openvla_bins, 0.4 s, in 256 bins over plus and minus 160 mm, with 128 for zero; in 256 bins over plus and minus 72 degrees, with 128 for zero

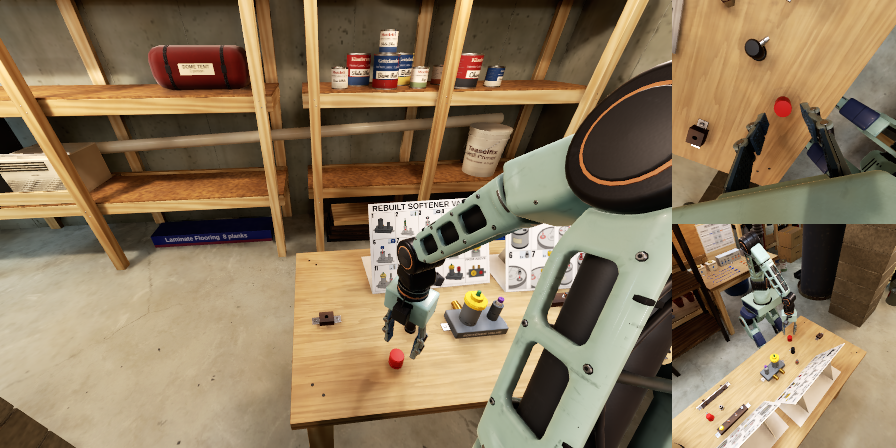R 161 288 652, 1 83 56, 76 35 -54, 58. Base. Camera 696, 0 -83 -56

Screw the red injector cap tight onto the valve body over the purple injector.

125 132 129 128 127 128 107 128 128 128
